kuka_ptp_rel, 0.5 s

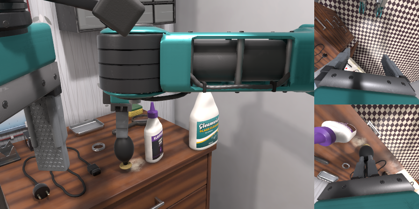R joints 93 -14 97 92 92 84 92, 451 -449 122, 8 2 -100, -18 98 0, 12. L joints 112 14 -89 89 112 -96 77, 410 -3 292, 0 0 -100, 0 100 0, 94. Torso joints 159. Camera 282 149 426, 12 -93 -36, -99 -11 -4

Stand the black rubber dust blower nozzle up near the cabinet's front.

R: PTP_REL {A1 -1.42, A2 0.04, A3 1.05, A4 -0.08, A5 1.42, A6 -1.35, A7 -0.21}
R: GRIP(8.2)
